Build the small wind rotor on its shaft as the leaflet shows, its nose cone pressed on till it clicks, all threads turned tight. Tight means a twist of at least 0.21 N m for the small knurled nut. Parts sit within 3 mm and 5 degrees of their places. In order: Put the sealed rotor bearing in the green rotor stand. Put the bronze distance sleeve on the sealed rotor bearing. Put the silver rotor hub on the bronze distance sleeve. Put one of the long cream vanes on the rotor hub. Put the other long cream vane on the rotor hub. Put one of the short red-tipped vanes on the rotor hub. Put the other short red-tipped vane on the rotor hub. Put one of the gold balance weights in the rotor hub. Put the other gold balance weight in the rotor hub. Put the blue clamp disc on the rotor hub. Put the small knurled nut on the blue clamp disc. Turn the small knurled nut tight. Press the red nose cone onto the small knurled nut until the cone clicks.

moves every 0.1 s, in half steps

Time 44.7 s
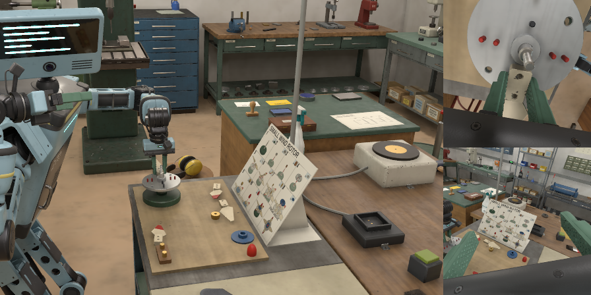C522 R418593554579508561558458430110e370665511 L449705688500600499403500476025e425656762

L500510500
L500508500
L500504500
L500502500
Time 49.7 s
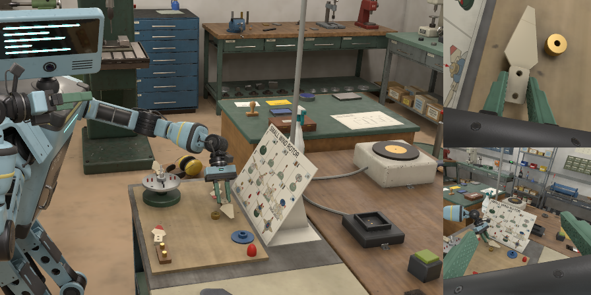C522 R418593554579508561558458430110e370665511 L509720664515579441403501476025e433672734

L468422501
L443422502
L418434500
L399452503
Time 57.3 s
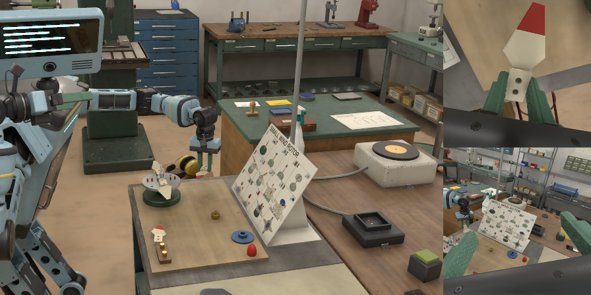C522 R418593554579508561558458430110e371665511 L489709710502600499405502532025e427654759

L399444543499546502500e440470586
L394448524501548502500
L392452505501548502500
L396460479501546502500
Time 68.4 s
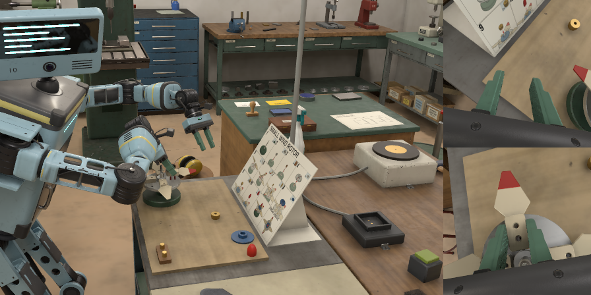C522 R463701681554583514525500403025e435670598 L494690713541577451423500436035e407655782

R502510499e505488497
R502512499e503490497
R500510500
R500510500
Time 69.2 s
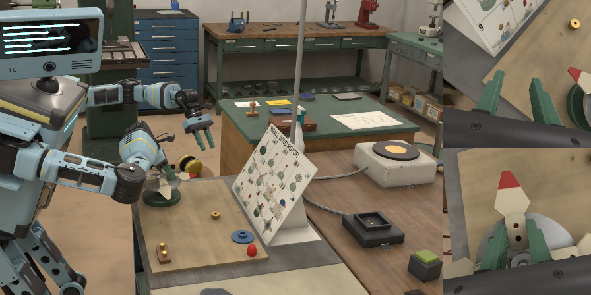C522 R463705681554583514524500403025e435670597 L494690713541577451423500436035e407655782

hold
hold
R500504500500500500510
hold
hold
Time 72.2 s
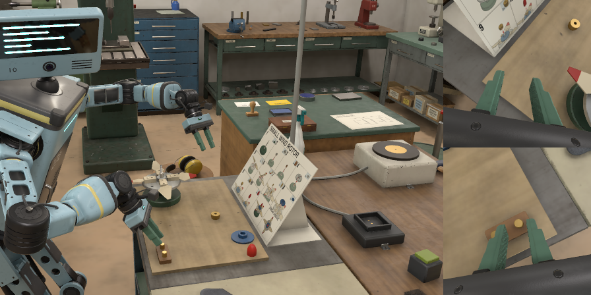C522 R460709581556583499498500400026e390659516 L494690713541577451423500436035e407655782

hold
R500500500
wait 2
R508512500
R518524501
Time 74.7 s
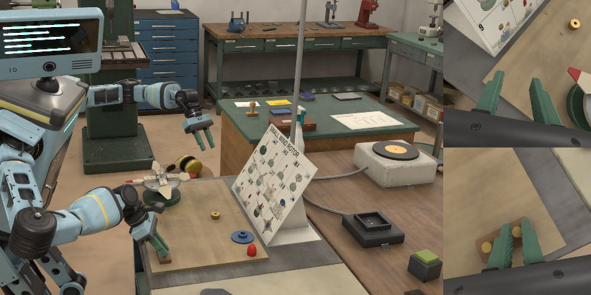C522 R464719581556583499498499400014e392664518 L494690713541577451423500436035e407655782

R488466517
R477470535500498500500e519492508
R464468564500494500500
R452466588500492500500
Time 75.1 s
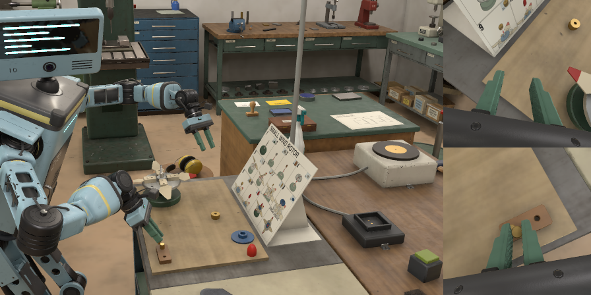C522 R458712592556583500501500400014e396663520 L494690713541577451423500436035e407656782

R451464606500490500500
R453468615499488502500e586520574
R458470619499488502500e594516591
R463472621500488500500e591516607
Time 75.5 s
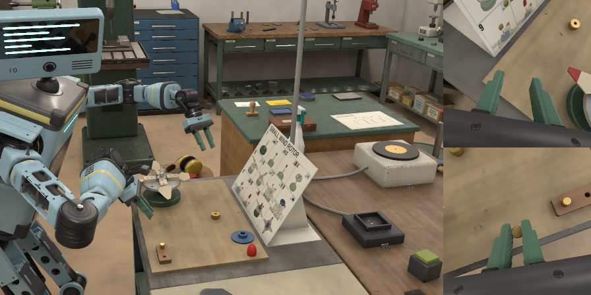C522 R449705617556583505510499400014e414667534 L494690713541577451423500436035e407655782

R469474624500488500500e585512620
R474476626500486500500e581480625
R481480626500486500500e573448625
R487484626500488500500e556452626
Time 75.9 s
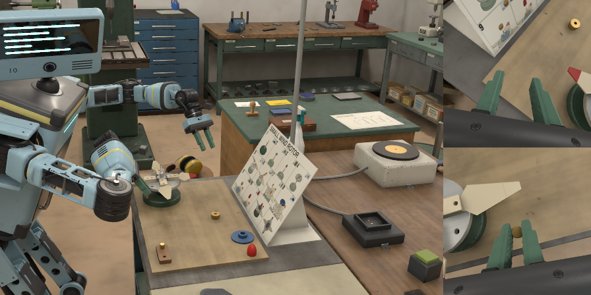C522 R444700644555583510519499402014e432663561 L494690713541577451423500436035e407656782

R494488622501490502500e539456619
R500496611501492502500e525468604
R505504581502494501500
R507508552
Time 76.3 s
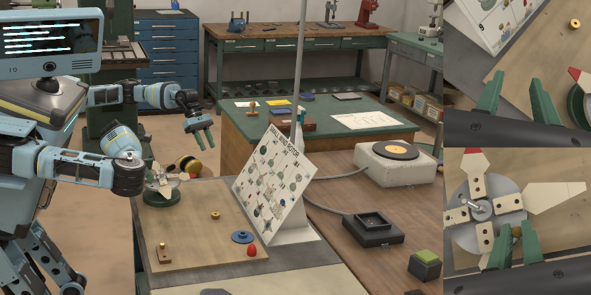C522 R445700665554583513524499403014e438657583 L494690713541577451423500436035e407655782

R505506525
R502502507
hold
hold
R500502500
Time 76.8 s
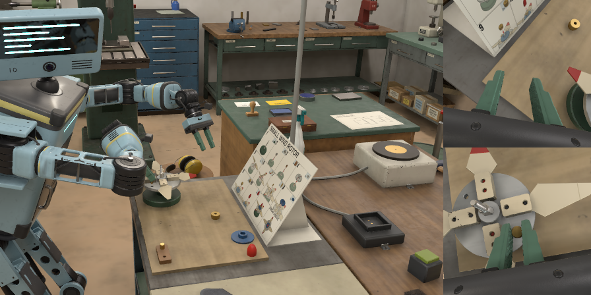C522 R446700667554583513524500403014e438658586 L494690713541577451423500436035e407655782

R500506500
R501510498
R501510498498500499500
R501508498
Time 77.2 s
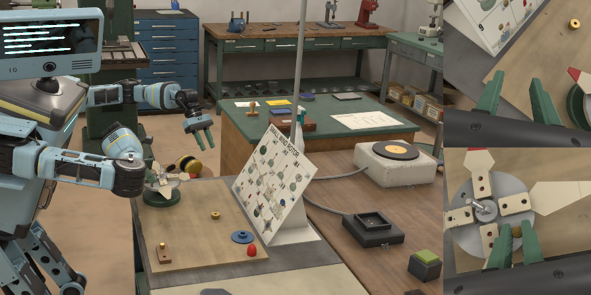C522 R446702666554583513524499403014e438659586 L494690713541577451423500436035e407655782

R500508500
R500510500
R500510500
R500510500
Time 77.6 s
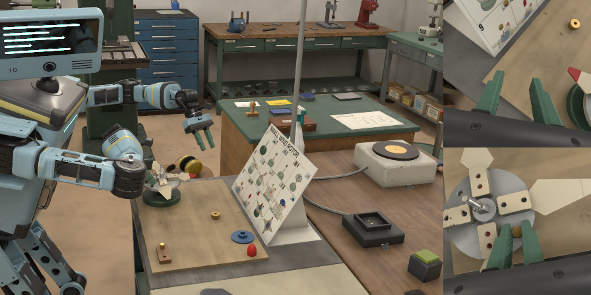C522 R446704666554583513524499403014e438660586 L494690713541577451423500436035e407655782

R500510500
R500508500
hold
hold
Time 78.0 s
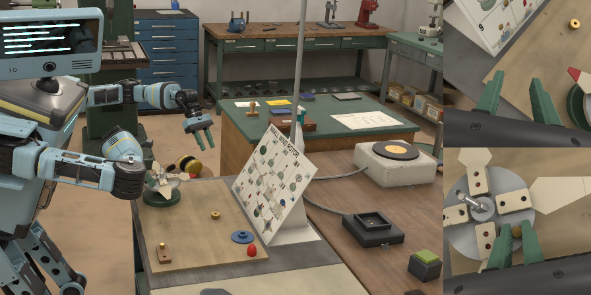C522 R446705666554583513524499403014e438660586 L494690713541577451423500436035e407655782

R500500500500500500510
hold
hold
hold
R500498500
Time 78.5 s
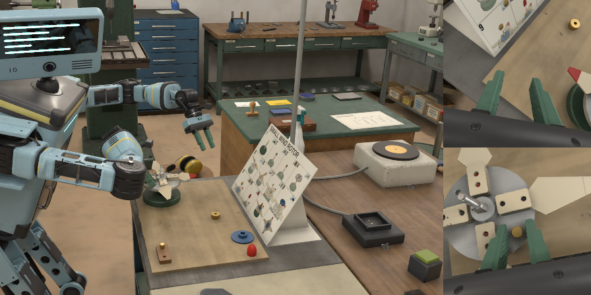C522 R446705666554583513524499403024e438660586 L494690713541577451423500436035e407655782

R500486500
R501472498
R503472484
R505480462
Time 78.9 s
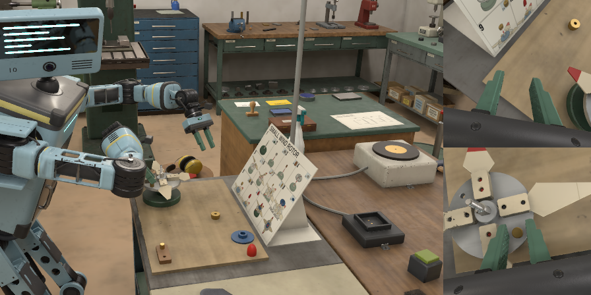C522 R446701665554583513524499403024e438658584 L494690713541577451423500436035e407655782

R513492429
R520500399501500498500e483490390
R521506381501500496500e467490367
R521510375501500496503e451492360
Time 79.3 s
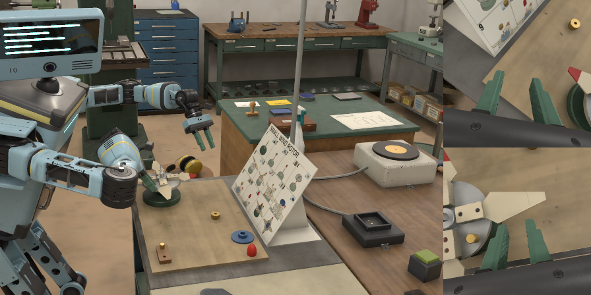C522 R449700645555582513524499403024e434656563 L494690713541577451423500436035e407656782

R522516373501500498500
R522518373501500498500
R522518373501500498500
R524518373501500496500e391486383
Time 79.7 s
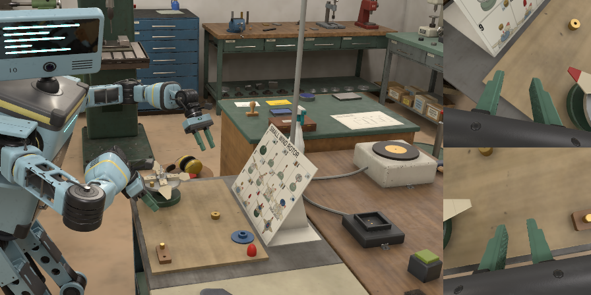C522 R453704618557581514524500403027e416656533 L494690713541577451423500436035e407655782

R523520377e388482399
R519518389501500498500e396484422
R513520416
R510516447
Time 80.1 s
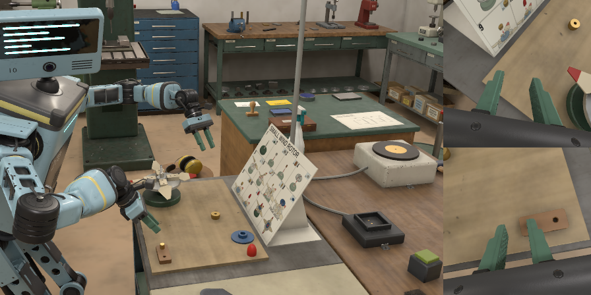C522 R457708595558580515525500403027e394653517 L494690713541577451423500436035e407655782

R506512475
hold
hold
hold
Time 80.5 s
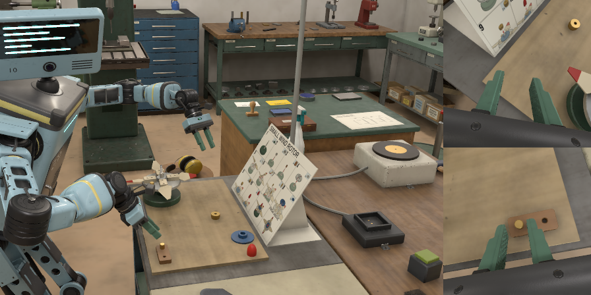C522 R457710591558580514524500403027e391653515 L494690713541577451423500436035e407655782

R510510503
R519522506
R521534506
R517536505
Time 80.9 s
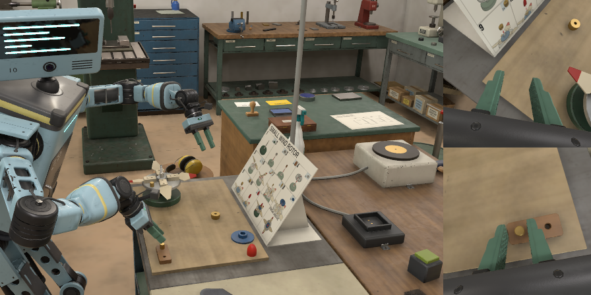C522 R461715592558580514524500403027e394655517 L494690713541577451423500436035e407655782

R510532503
R502526501
R498522499
R500516500
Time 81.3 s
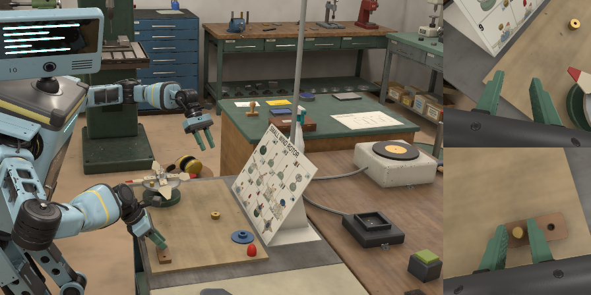C522 R461720592558580514525500403027e395658518 L494690713541577451423500436035e407655782

hold
hold
R501500498
R501500498500500500474
hold
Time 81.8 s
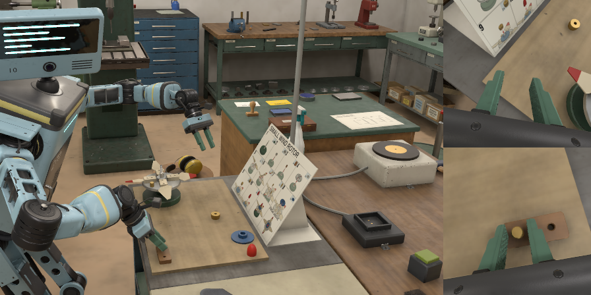C522 R461721592558580514524500403025e395658518 L494690713541577451423500436035e407655782

hold
hold
hold
hold
R500484500
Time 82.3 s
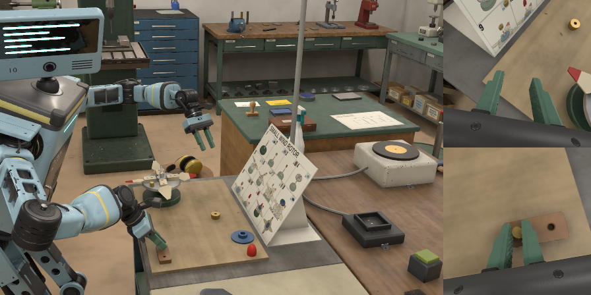C522 R461721592558580515525500403014e395658518 L494690713541577451423500436035e407655782

R501470502e502482499
R505460518500496500500
R511456539500490500500
R518446566500476500500
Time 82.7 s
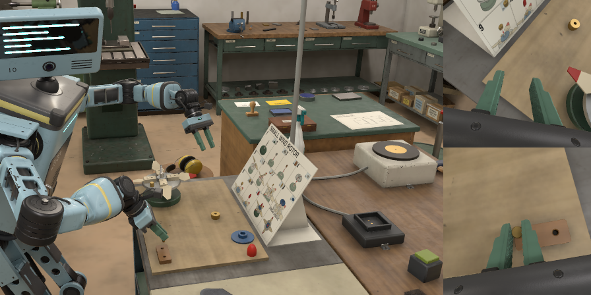C522 R463713596557580516528500404014e398655519 L494690713541577451423500436035e407655782

R521438588500462500500
R519436604500452500500e561472541
R515440609500448500500e563466548
R509446609500448500500e560470552
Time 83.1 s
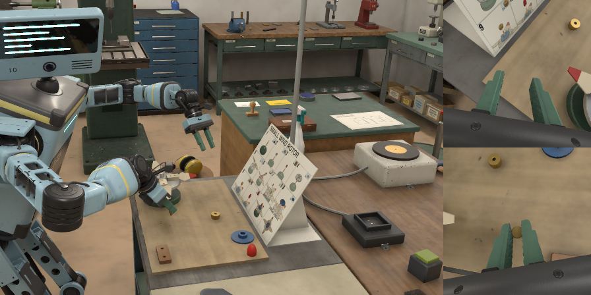C522 R467700617549581534558500418014e411649528 L494690713541577451423500436035e407655782

R505452608500448500500e558474557
R502460605500446500500e555480561
R499466606502446499500e551484566
R495472607502446499500
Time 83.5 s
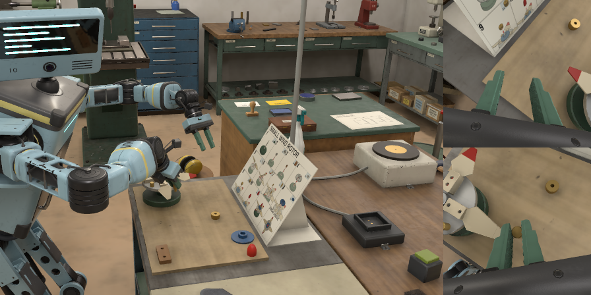C522 R468691640531580550585500447014e423645541 L494690713541577451423500436035e407655782

R490478608500446500500
R486490609500448500500
R481498611500448500500
R476510612501448498500
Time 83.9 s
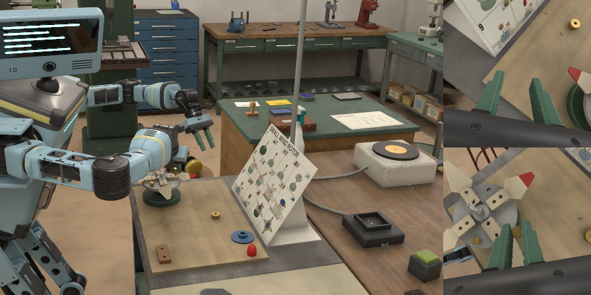C522 R466688664509580559599501484014e434646560 L494690713541577451423500436035e407655782

R472522613501448498500
R470536606500452500500
R470544591500460500500
R477542562501476498500
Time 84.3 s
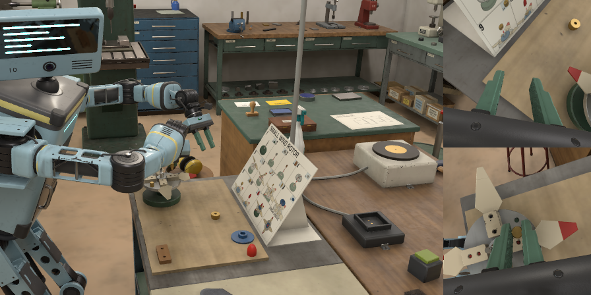C522 R460695687487580558598501520014e439653583 L494690713541577451423500436035e407655782

R485534535501490498500
R493520515
hold
hold
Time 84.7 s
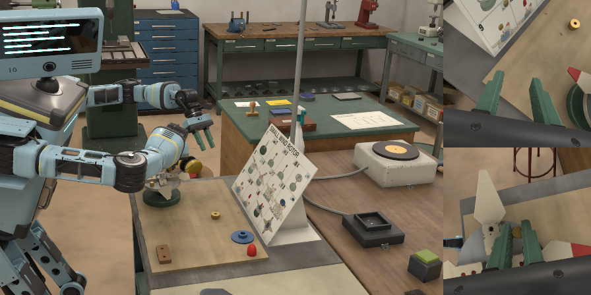C522 R458700692486580558597500524014e439656588 L494690713541577451423500436035e407655782

hold
R501502498
R501506498
R501510498
R501510498
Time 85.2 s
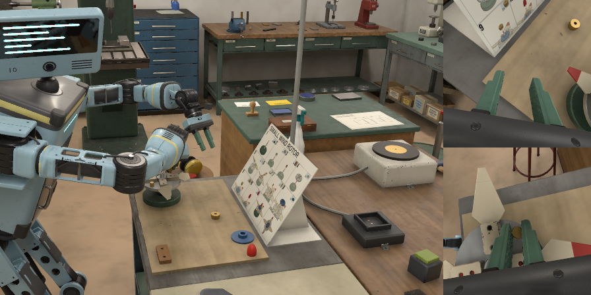C522 R458702692486580558597500524014e439657588 L494690713541577451423500436035e407655782

R501510498
R500510500
R500510500
R500508500
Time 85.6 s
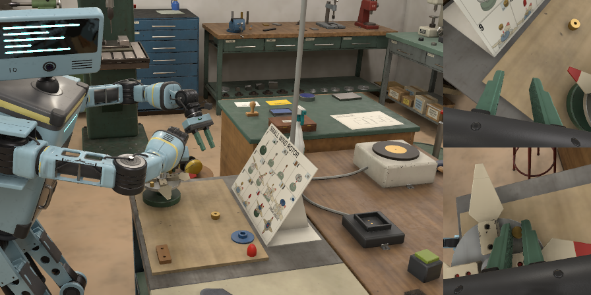C522 R458704692486580558597500524014e438658588 L494690713541577451423500436035e407655782

R500510500
R502510499
R500508500
hold
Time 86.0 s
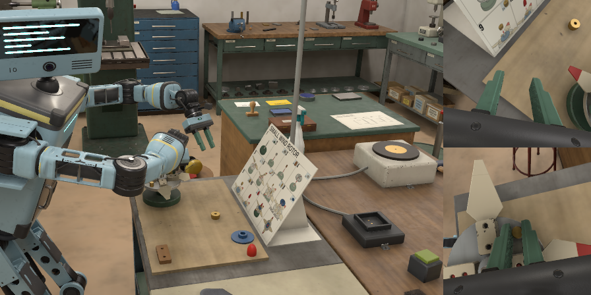C522 R458706692486580558597500524013e438659588 L494690713541577451423500436035e407655782

hold
hold
R500500500500500500511
hold
hold
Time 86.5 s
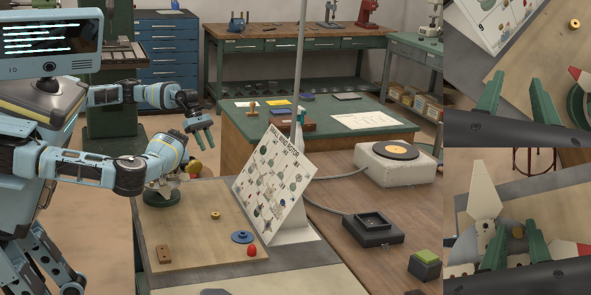C522 R458706692486580558597500524024e438659588 L494690713541577451423500436035e407655782

hold
R501492496
R502480492
R507472483e503478484
R516474474500502500500
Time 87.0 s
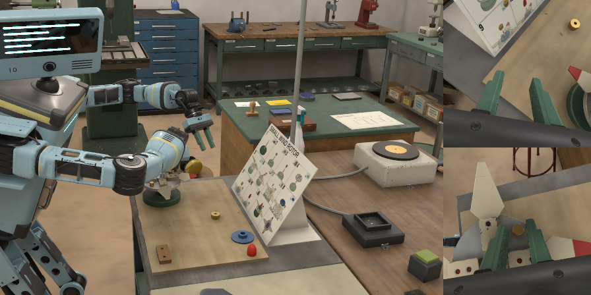C522 R459702690486580558597500524024e438656586 L494690713541577451423500436035e407655782

R534480456500514500500
R553484437502530501500
R567490422502542501504
R573496418502548501500
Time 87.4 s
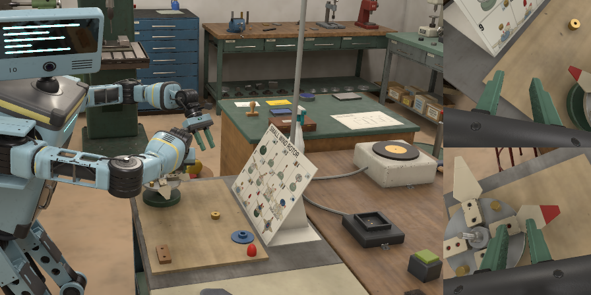C522 R469699677497580560600500505029e437654574 L494690713541577451423500436035e407655782

R572500420502552501500
R571502423502554501500
R566506426502552499505
R566508428502552499500
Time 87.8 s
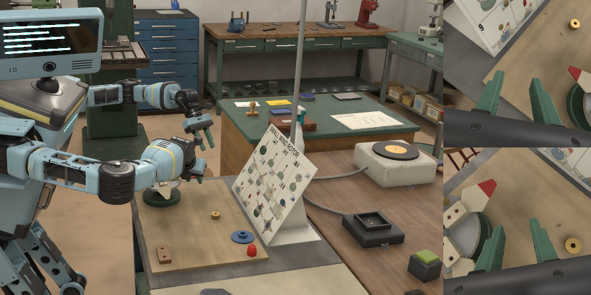C522 R484699660521579558594500466033e434651561 L494690713541577451423500436035e407655782

R564510427502552499500
R564512425501554498500
R564514425500554500504e490492476
R564516425502552499500e493496483
